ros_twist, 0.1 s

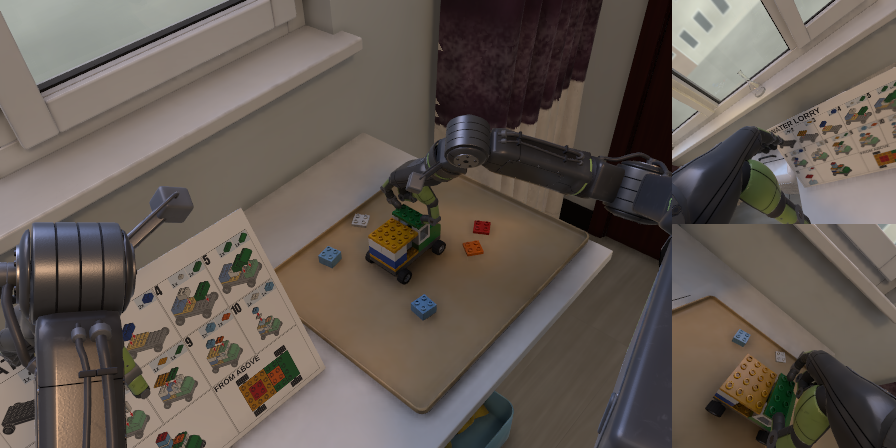R 495 -336 97, -2 1 -100, 98 -22 -2, 31, tips 16 15 108, 16 76 108, 6 45 63, -11 43 56, -22 42 51. L 533 249 365, 0 0 -100, -100 0 0, 96, tips 15 12 123, 21 -106 124, 4 -106 125, -13 -107 122, -28 -104 102. Base. Camera 116 385 835, 45 -59 -67, -84 -53 -9

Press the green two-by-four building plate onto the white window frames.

right_twist: {linear: {x: -0.001, y: 0.000, z: 0.007}, angular: {x: 0.00, y: 0.00, z: 0.00}}
right_gripper: {position: 0.016}
right_thumb: {thumb_x: -0.007, thumb_y: -0.017, thumb_z: 0.008}
right_index: {index_x: 0.000, index_y: 0.000, index_z: 0.000}
right_middle: {middle_x: 0.000, middle_y: 0.000, middle_z: 0.000}
right_ring: {ring_x: 0.000, ring_y: 0.000, ring_z: 0.000}
right_little: {little_x: 0.000, little_y: 0.000, little_z: 0.000}
left_twist: {linear: {x: 0.000, y: 0.000, z: 0.000}, angular: {x: 0.00, y: 0.00, z: 0.00}}
left_gripper: {position: 0.096}
left_thumb: {thumb_x: 0.000, thumb_y: 0.000, thumb_z: 0.000}
left_index: {index_x: 0.000, index_y: 0.000, index_z: 0.000}
left_middle: {middle_x: 0.000, middle_y: 0.000, middle_z: 0.000}
left_ring: {ring_x: 0.000, ring_y: 0.000, ring_z: 0.000}
left_little: {little_x: 0.000, little_y: 0.000, little_z: 0.000}
cmd_vel: {linear: {x: 0.000, y: 0.000}, angular: {z: 0.00}}
